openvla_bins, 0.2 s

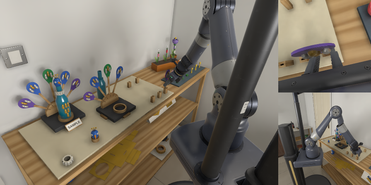R 179 -56 1136, -43 52 74, 65 -39 65, 27. Base. Camera 625, 2 -85 -52

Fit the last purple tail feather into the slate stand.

127 123 125 128 128 128 4 128 128 128
